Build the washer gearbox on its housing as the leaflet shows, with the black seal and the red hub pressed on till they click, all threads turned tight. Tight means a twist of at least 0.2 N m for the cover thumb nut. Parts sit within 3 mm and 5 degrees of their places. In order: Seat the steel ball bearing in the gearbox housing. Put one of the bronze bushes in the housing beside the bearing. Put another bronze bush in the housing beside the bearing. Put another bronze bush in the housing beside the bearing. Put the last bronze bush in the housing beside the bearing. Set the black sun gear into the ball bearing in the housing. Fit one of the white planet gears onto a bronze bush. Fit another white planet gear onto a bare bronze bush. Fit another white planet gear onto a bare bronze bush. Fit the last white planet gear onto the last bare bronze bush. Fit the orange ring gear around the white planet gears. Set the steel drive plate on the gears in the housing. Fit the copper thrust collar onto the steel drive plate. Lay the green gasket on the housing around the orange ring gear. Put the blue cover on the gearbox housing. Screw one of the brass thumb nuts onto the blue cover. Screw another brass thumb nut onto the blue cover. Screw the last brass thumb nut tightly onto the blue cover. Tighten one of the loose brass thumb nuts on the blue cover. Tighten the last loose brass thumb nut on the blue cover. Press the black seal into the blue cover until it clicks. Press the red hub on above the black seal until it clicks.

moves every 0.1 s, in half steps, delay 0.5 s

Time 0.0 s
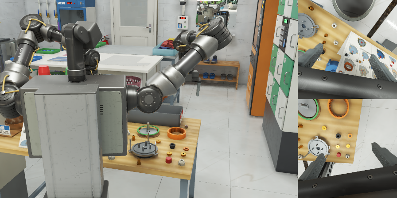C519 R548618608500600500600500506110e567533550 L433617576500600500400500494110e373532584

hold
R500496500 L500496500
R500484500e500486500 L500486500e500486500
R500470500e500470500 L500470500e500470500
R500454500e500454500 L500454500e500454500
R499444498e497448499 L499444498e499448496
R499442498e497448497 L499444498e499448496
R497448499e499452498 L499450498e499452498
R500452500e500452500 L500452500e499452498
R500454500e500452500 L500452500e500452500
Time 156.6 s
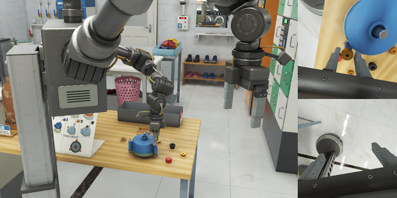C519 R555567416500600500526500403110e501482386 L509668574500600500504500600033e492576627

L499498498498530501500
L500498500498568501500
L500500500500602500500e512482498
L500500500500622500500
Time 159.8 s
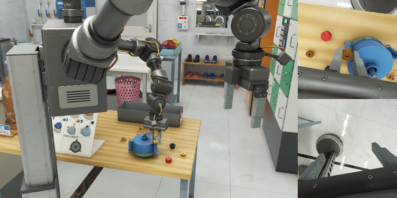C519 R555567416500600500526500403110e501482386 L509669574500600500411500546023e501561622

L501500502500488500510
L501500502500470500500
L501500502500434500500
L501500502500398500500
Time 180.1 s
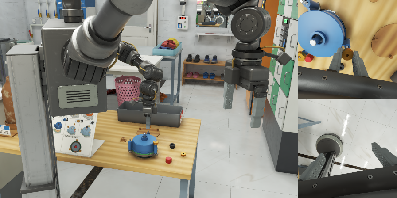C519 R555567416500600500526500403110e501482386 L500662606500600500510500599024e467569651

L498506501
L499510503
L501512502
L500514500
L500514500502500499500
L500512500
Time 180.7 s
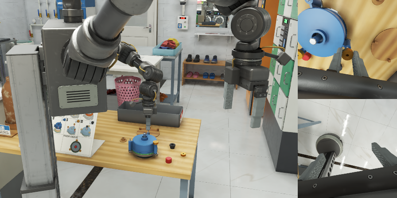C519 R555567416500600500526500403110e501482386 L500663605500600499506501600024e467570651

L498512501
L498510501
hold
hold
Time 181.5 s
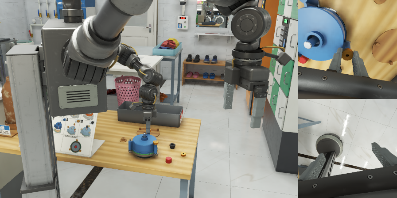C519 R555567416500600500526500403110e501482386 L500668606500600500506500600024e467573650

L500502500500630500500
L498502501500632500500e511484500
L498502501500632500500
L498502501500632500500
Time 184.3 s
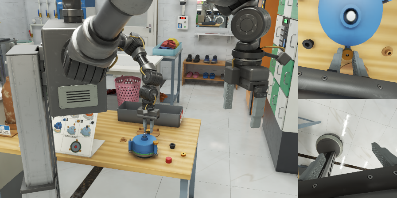C519 R555567416500600500526500403110e501482386 L500668605500600500410500544023e479557647

hold
L500500500500500500500
hold
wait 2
L498500501500498500510
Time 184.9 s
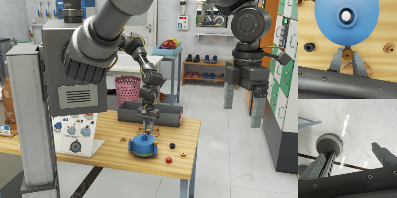C519 R555567416500600500526500403110e501482386 L500668605500600500412500548023e479557647

L498500501500486500500
L498502501500470500500
L500502500500432500500
L500500500500398500500
L500500500500376500500
L500500500500370500500e489514504
L498500501500368500500
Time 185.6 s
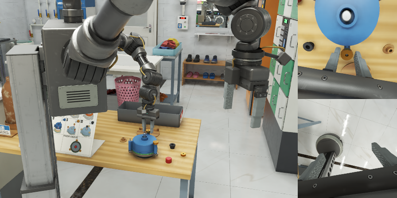C519 R555567416500600500526500403110e501482386 L500668606500600500410500543033e479557647

L500500500500368500500
L500500500500368500500
L500500500500370500500
L500500500500368500500e491510504
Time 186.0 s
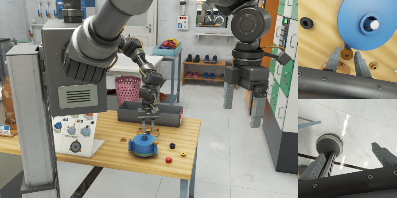C519 R555567416500600500526500403110e501482386 L500668606500600500402500479033e477560648

L500500500500370500500
L500500500500370500500
L498500501500368500500
L500500500500368500500
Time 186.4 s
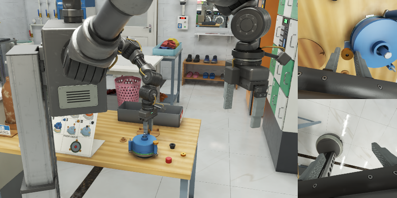C519 R555567416500600500526500403110e501482386 L500668606500600500452500412033e474563649

L500500500500368500500e494512500
L500500500500370500500
L500500500500370500500
L500500500500368500500
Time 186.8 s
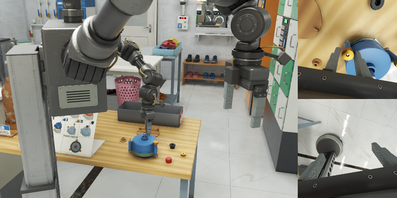C519 R555567416500600500526500403110e501482386 L500668606500600500535500406033e472566649

L500500500500368500500
L498500501500370500500e494508500
L500500500500370500500
L500500500500370500500
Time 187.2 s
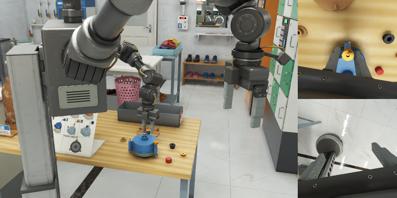C519 R555567416500600500526500403110e501482386 L500668606500600500594500466033e470568650

L499500498498368501500
L500500500500370500500
L500500500500368500500e492510501
L500500500500370500500
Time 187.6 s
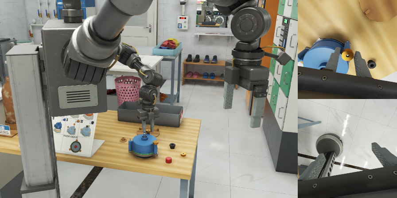C519 R555567416500600500526500403110e501482386 L500668606500600500587500549033e468572650

L500500500500376500500
L500500500500418500500
L500500500500462500500
hold
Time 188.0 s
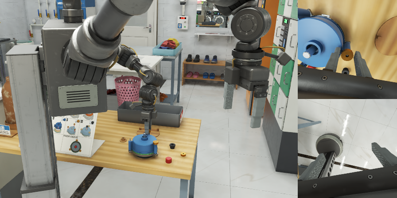C519 R555567416500600500526500403110e501482386 L500668606500600500520500598033e466574650

hold
hold
L500500500500512500486
L500498500500530500500
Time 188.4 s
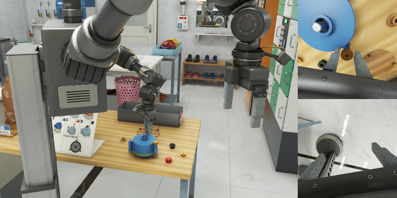C519 R555567416500600500526500403110e501482386 L500668606500600500454500589033e465576649

L500498500500568500500
L498500501500602500500e508484504
L498500501500624500500
L498500501500628500494
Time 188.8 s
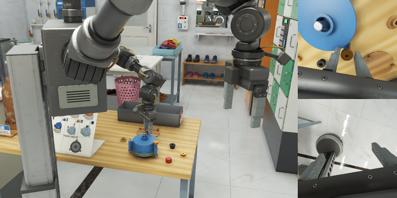C519 R555567416500600500526500403110e501482386 L500668606500600500453500588033e465576649

L498500501500630500500
L498500501500630500500
L498500501500630500500e511484500
L498500501500632500500
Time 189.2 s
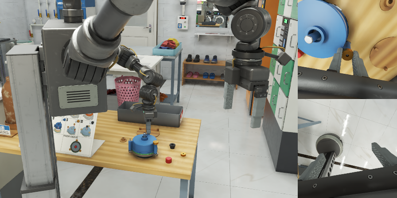C519 R555567416500600500526500403110e501482386 L500668605500600500500500600024e466575649

L498500501500632500500
L498500501500630500500
L498500501500632500500e511484500
L498500501500632500500
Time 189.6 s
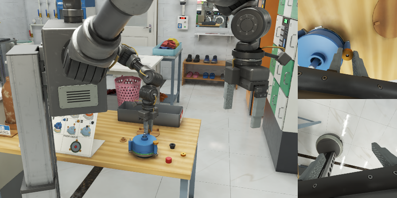C519 R555567416500600500526500403110e501482386 L500668606500600500575500566023e467573650

L498500501500630500500
L498500501500630500500
L498500501500630500500e512482498
L498500501500632500500
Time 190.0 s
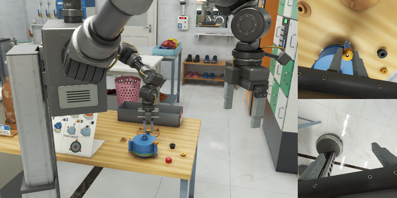C519 R555567416500600500526500403110e501482386 L500668606500600500599500486023e469570650

L498500501500632500500
L498500501500630500500
L498500501500630500500
L498500501500632500500e514482497
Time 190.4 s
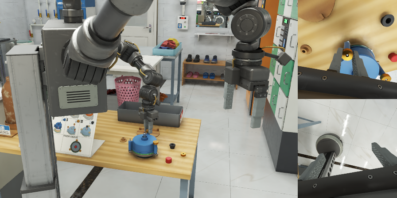C519 R555567416500600500526500403110e501482386 L500669606500600500555500416023e471568649

L498500501500630500500
L498500501500630500500
L498500501500630500500
L498500501500632500500e515482494
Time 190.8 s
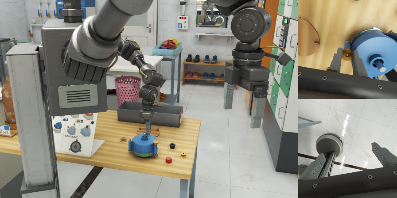C519 R555567416500600500526500403110e501482386 L500669605500600500472500404023e473565649

L498500501500632500500
L498500501500624500500
L498500501500584500500
L498500501500538500500
